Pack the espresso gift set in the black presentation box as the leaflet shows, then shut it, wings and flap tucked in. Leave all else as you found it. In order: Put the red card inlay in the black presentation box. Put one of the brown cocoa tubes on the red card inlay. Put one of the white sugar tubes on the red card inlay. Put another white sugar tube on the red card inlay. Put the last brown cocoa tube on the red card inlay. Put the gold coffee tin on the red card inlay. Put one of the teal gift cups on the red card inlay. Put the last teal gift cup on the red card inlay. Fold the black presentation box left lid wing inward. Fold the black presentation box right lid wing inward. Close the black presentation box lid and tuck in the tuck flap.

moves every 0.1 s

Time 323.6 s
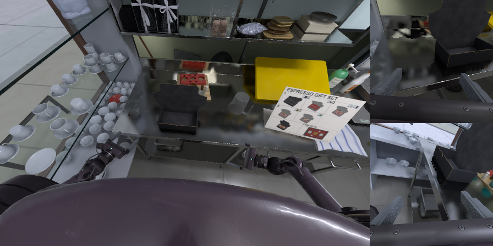C558 R568676307417536543527458587110e614604218 L420669327539529587591504458110e386588218 E505558

R500499499 L500499499
hold
R499499500502499499500
R498498503504496497500
R496496505506494495500
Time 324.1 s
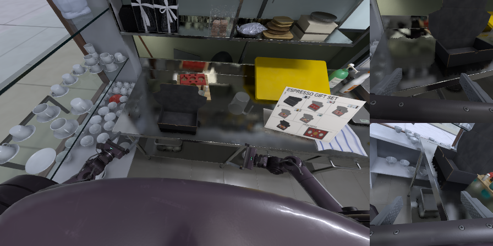C558 R568675308417536542523455586110e615604219 L420669327539529587591504458110e386587219 E505558

R495495506508492493500
R494494508510490491500
R495493509512488489500
R495492510515485487500
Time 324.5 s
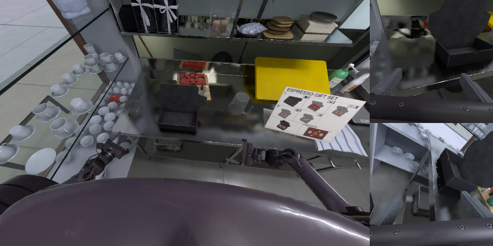C558 R565673312416541535504440580110e617602224 L420669327539529587591504458110e386587218 E505558

R496492511517483486500
R498491512518481485500
R500491511519479483500
R503490511521478481500
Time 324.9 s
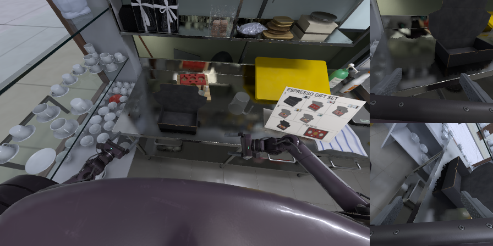C558 R564669317418553524467424556110e621598234 L420669327539529587591504458110e386587218 E505558

R508489511522476480500
R512488511523474479500
R517488511523473479500
R522488510522471478500e509478519
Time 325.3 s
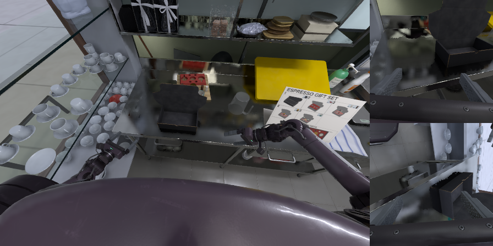C558 R569664323430570516430429507110e625590242 L420669326539529587591504458110e386587218 E505558

R527486510522470477500e510474518
R532484510521469476500e510473514
R536483508519469476500e509473511
R540481507517469476500e508473508
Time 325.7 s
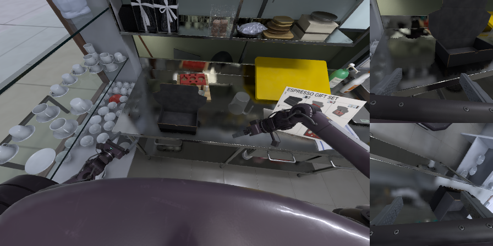C558 R583658328452587513420464451110e629578248 L420668326539529587591504458110e386587218 E505558

R543479505515469475500e507474505
R545478504513469475500e506476503
R546477502511469476500e506476500
R545475500508471477500e506476496
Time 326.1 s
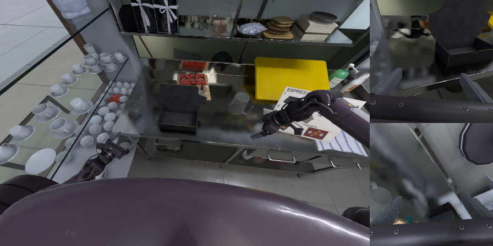C558 R603648330480597517448504414110e633566248 L420669326539529587591504458110e386587218 E505558

R545475498506473477500e505479494
R544475496504473478500e504483492
R541476493501475479500e503486493
R538476492500477480500e503486492
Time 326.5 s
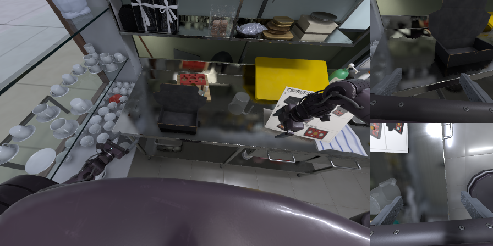C558 R623637329506598521492521403110e635558244 L420669326539529587591504458110e386587218 E505558

R535478491499479482500e502489491
R531480490497481484500e503491491
R527482489497483486500e501493491
R524483490497485487500e501495492
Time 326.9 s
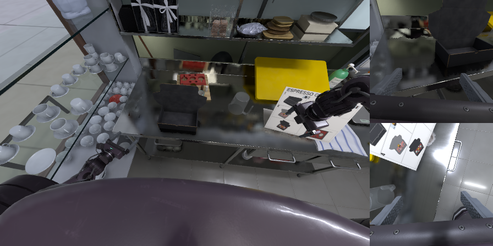C558 R637628325524595522526516405110e636553239 L420669326539529587591504458110e386587218 E505558

R521486490496487488500e501496494
R518488491496488490500e501497495
R514490492497490492500e501498494
R511492493497493494500e500499496
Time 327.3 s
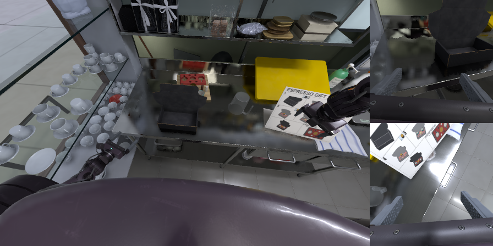C558 R645623322534591523546505411110e636552235 L420669326539529587591504458110e386587218 E505558

R508494494497495495500e500499498
R505495496499496497500e500499499
R502498497499498498500e500500500
R501499498500499499500e500500502
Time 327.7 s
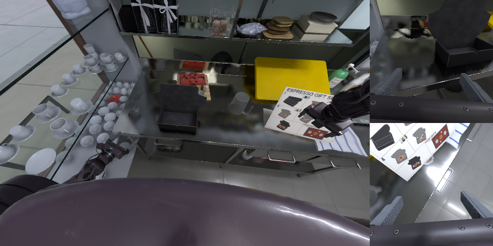C558 R648621320538590522551500414110e636552234 L420669326539529587591504458110e386588218 E505558

Re500499501
hold
R499499499
hold
hold
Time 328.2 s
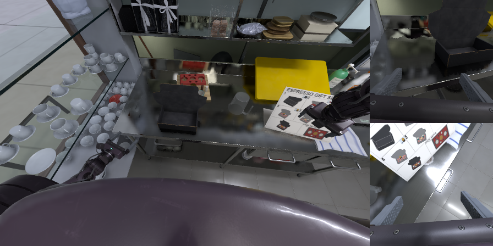C558 R648621320538590523551500414110e636551233 L420669326539529587591504458110e386588218 E505558

R499499498
R499498498
R499498498
hold
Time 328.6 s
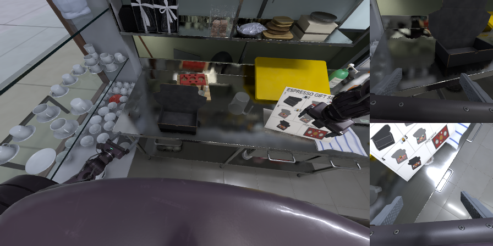C558 R648621320538590523551500414110e636551233 L420669326539529587591504458110e386588218 E505558

hold
hold
B501498505
B502495513
B504492521
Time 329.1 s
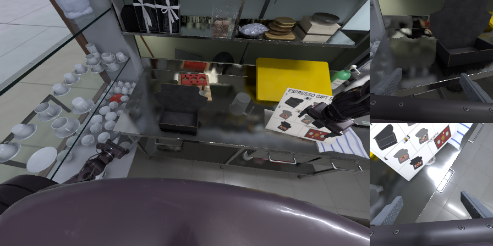C558 R648621320538590523551500414110e637551233 L420669327539529587591504458110e386588219 E505558

B505489530
B507485538
B509482546
B510480553
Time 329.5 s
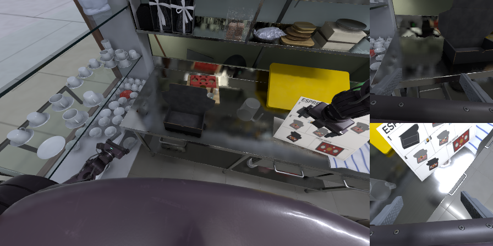C558 R648621320538590523551500414110e637551234 L420669327539529587591504458110e386588219 E505558

B511478559
B513476565
B514475569
B514473573
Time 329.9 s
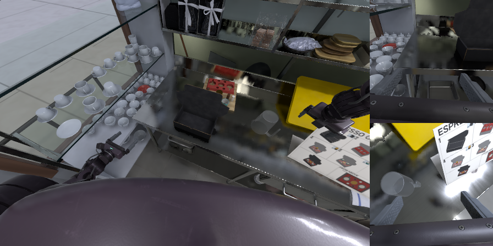C558 R648621320538590523551500414110e636551234 L420669327539529587591504458110e386588219 E505558

B515472576
B516471579
B516471579
B515471579
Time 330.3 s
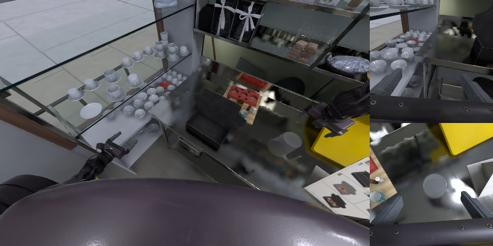C558 R648621320538590523551500414110e636551234 L420669327539529587591504458110e386588219 E505558

B515472578
B515472576
B515473573
B513474568
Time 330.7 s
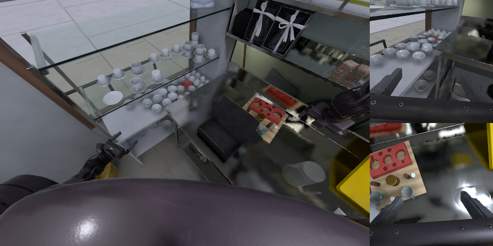C558 R648621320538590523551500414110e636551234 L420669327539529587591504458110e386588218 E505558

B512476564
B511479558
B510481551
B508483545
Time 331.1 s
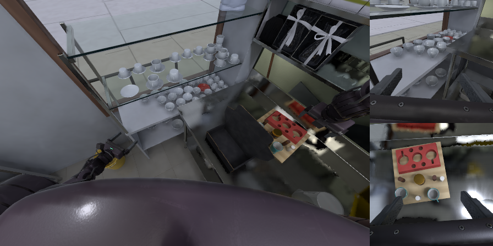C558 R648621320538590522551500414110e636551233 L420669326539529587591504458110e385587218 E505558

B507486537
B505490528
B504493520
B502496512
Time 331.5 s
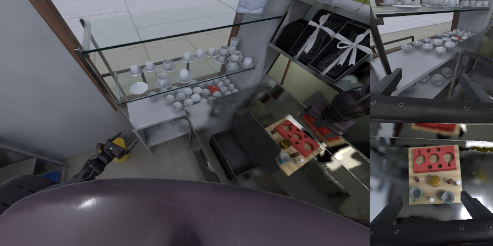C558 R648621320538590522551500414110e636551233 L420669326539529587591504458110e385587218 E505558

hold
hold
hold
hold
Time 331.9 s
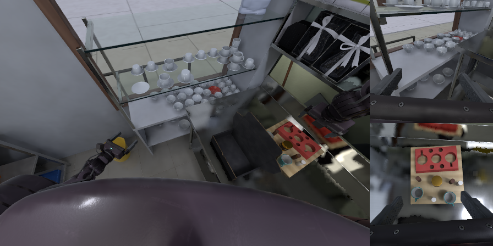C558 R648621320538590523551500414110e636551233 L420669326539529587591504458110e386587218 E505558

hold
hold
hold
R499501498 L500502499
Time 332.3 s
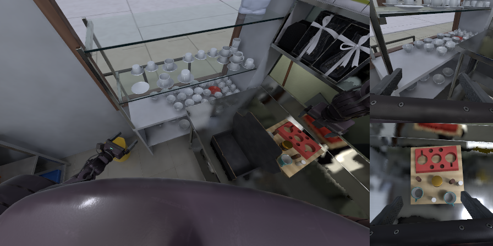C558 R648621320538590523551500414110e636551233 L420669326539529587591504458110e386588218 E505558

R499506498e500508501 L499507498e500508500
R500513499e500515501 L499513498e499514500
R500519499e500519502 L500518499e500520501
R500523500e500520502 L500523500e502524501
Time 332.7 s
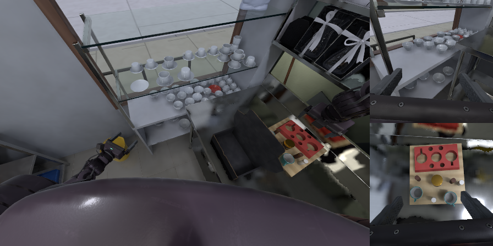C558 R648621320538590523551500414110e636551233 L420669326539529587591504458110e386588218 E505558

R500524499e500521501 L500525500e502525501
R499522498e500521501 L500523499e501523501
R499520498e500521501 L499520499e500521501
R500519499e500521501 L499519499e500520500
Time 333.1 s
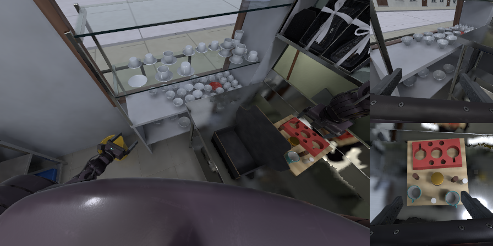C558 R648623320538590523551500414110e636552233 L420670326539529587591504458110e387589218 E505558

R500519499e500520502 L500519499e500520500
R499519499e500520501 L500519499e500520501
R499518499e500519501 L500519499e500520501
R500519498e500519501 L499519499e500520501
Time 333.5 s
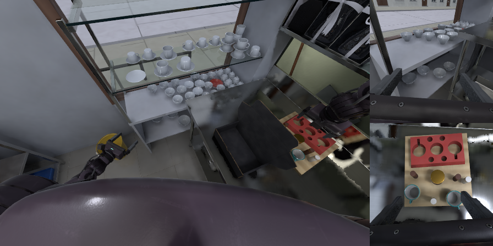C558 R648623320538590522551500414110e636552233 L420671326539529587591504458110e387589218 E505558

R500517499e500520501 L499518499e500519500
R499518499e500519502 L500518499e500519500
R499519499e500519502 L500519499e500520501
R500518500e500520501 L500518499e500520501
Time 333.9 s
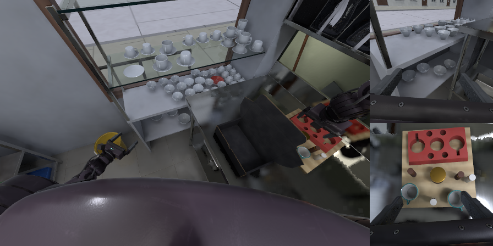C558 R648623320538590523551500414110e636552233 L420671326539529587591504458110e387589219 E505558

R500516499e500519501 L499516499e499518500
R500512498e500518501 L500512499e497514500
R499505499e500511501 L500506499e498508500
hold
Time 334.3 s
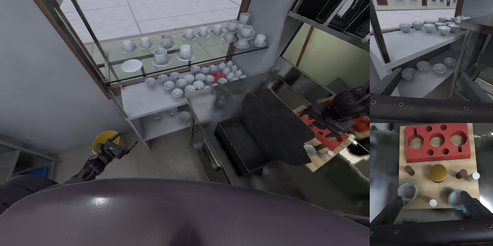C558 R648621320538590523551500414110e636551233 L420668326539529587591504458110e386587218 E505558

hold
hold
R500500499
hold
hold
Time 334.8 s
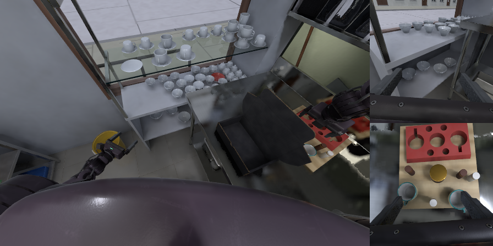C558 R648621320538590523551500414110e636551233 L420669326539529587591504458110e386588218 E505558

E490499
E466496
E434492
E403488
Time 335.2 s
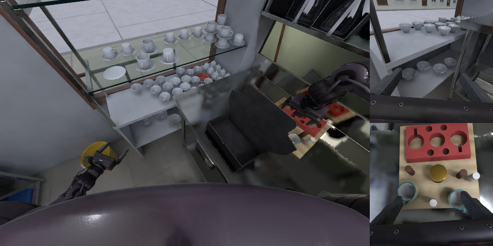C557 R630621344533590529566500425110e634552256 L404669310523529593597504475110e390588197 E495556

E382486
E377486
E388487
E414490
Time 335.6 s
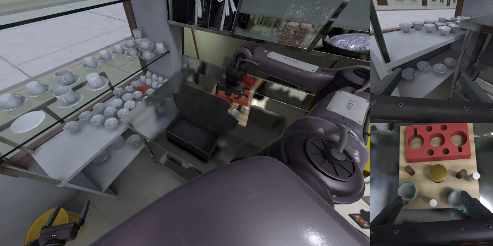C553 R556623389514590541594500467110e603553315 L377670248474529592597504526110e420589143 E465553

E449494
hold
hold
hold
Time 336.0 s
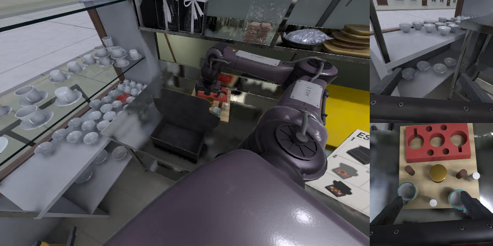C552 R536623394509590543598500479110e592554327 L376671232463529588593504538110e431590133 E458552

hold
hold
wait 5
R504501506502501500460
R509502514505502499460
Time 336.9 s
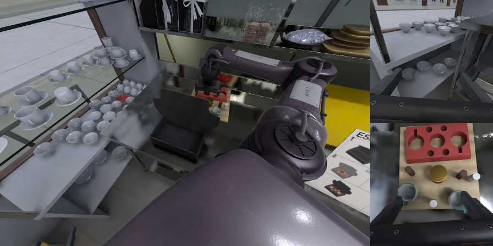C552 R536623396509589544598500478110e592554327 L376671232463529588593504538110e432590133 E458552

R515503527509504497460
R520502539511507497500
R523502544510509497500
R525500546509509497460
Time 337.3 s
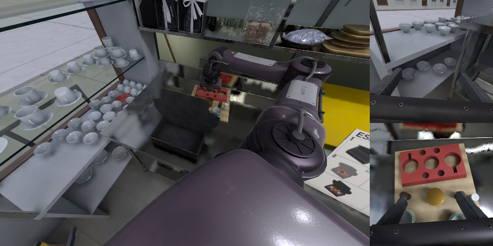C552 R544625412518582554595500469086e589554329 L376671232463529588593504538110e431590133 E458552

R526502545504507499464
R528505541499505501500
R530513534494500503500
R530521527491494504500e483501511
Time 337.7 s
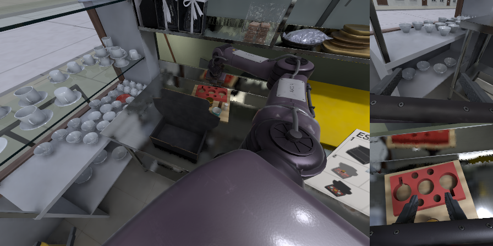C552 R556628430521583552593500463050e582555333 L376671232463529588593504538110e432590133 E458552

R526525519490491504500
R519523512491490504500
R510519506494492502500
R504512502497495501500
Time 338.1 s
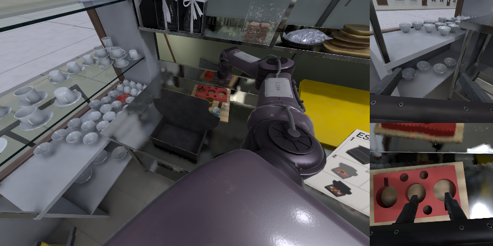C552 R564639437511590542597500475050e573558337 L376671232463529588593504538110e431590133 E458552

R501506500
hold
hold
hold
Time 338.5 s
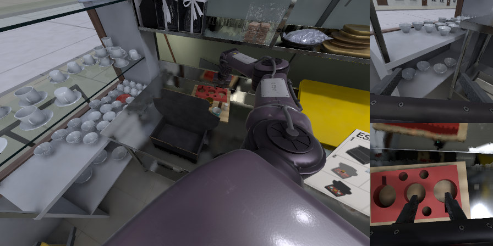C552 R565641438510591541597500477050e572558338 L376671232463529588593504538110e432590133 E458552

hold
hold
R499506501
R499514504
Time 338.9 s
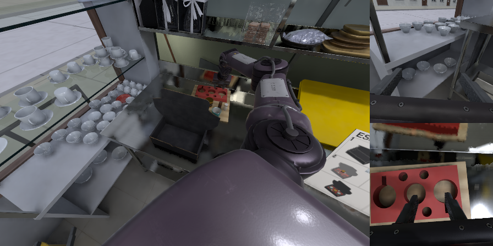C552 R565642438510591541597500477050e571559339 L376671232463529588593504538110e432590133 E458552

R499521507
R499526508
R499524506
R500520502500500500500
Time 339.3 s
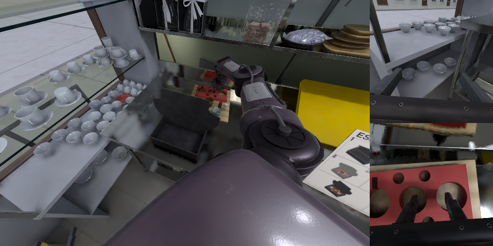C552 R564653441510591541597500477050e558567341 L376671232463529588592504538110e432590133 E458552

R501516499e474519500
R500511498e484514499
R500504498e489509499 L500499499
R499500498
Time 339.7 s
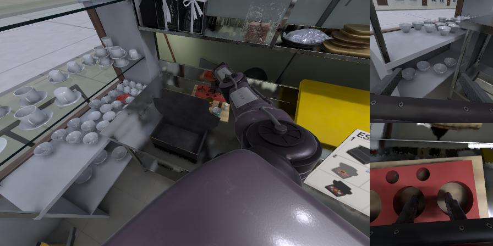C552 R564659442509591541597500477050e549573341 L376671232463529588592504538110e432589133 E458552

hold
hold
hold
hold
hold
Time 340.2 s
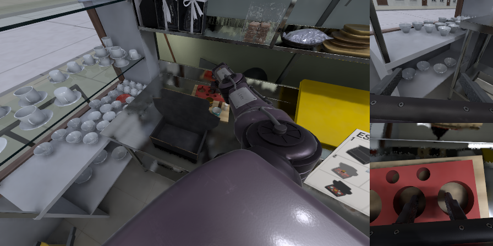C552 R564659442510591541597500477050e549573341 L376671232463529588593504538110e432589133 E458552

R500499498500500500466
hold
hold
hold
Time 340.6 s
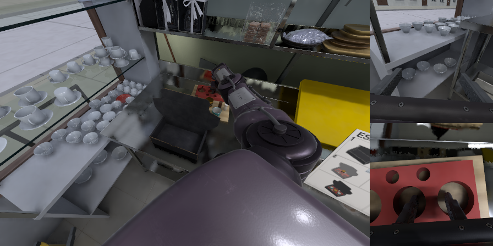C552 R564659442510591541597500477045e549574341 L376671232463529588593504538110e432589133 E458552

hold
hold
hold
hold
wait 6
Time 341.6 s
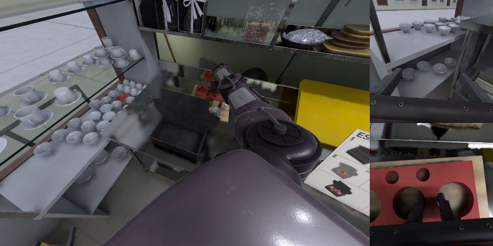C552 R564659442510591541597500477025e549574341 L376671232463529588593504538110e432589133 E458552

R500496497 L500498499
R500491497e502491500 L500492499e499493501
R501482498e500484500 L501483499e500484501
R501476497e502477500 L501477499e499479500
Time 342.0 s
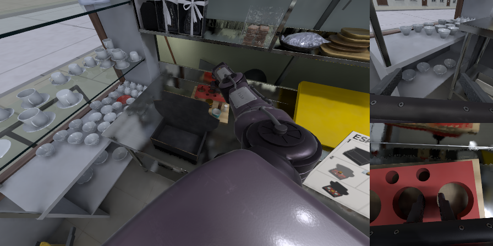C552 R564658442510591541597500477025e550574341 L376670232463529588593504538110e432590133 E458552

R501472497e508473501 L500474498e498476499
R500475497e506476501 L500477498e498479500
R499479497e499482500 L500482499e500483501
R500481498e497483500 L500482499e500484501
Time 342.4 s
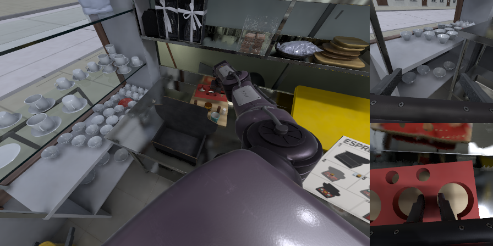C552 R564657442510591541597500477025e552572341 L376669232463529588593504538110e431589132 E458552

R500480498e498482500 L500481499e500482501
R500480498e497483500 L500482499e500483502
R501485497e492488499 L500486499e501487503
R500492497e492495499 Le501493503
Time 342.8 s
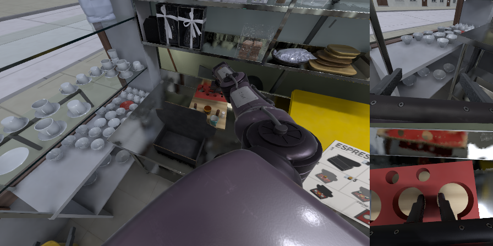C552 R564659442510591541597500477025e550573341 L376670232463529588592504538110e431590133 E458552

Re496500499
hold
hold
hold
hold
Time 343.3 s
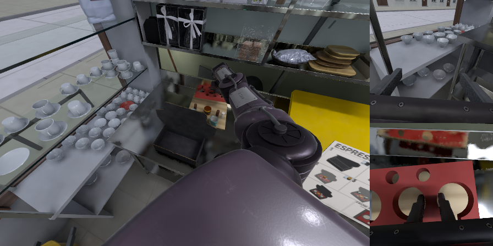C552 R564659442510591541597500477025e550573341 L376671232463529588592504538110e432589133 E458552

B500503491
B500510474
B499516457
B499520447
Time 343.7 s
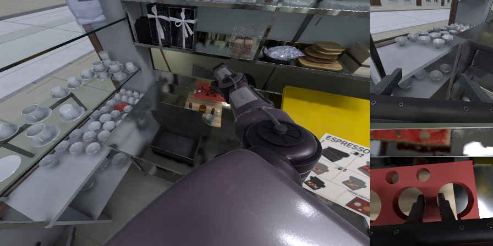C552 R564659441510591540597500477025e549573340 L375670231463529588592504538110e431589132 E458552

B499522443
L500499498 B500521445
B500517455
B500511471
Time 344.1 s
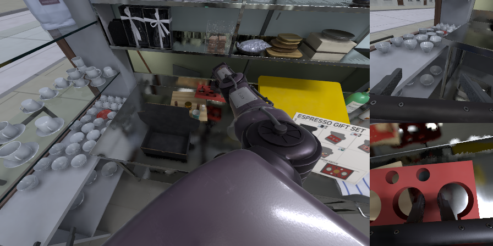C552 R564658442510591541597500477025e550573342 L376671232463529588592504538110e432589134 E458552

B500504489
hold
hold
hold
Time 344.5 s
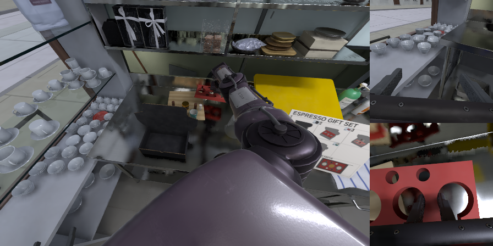C552 R564659442510591541597500477025e550573341 L376670232463529588593504538110e431589133 E458552

hold
hold
hold
R500498498
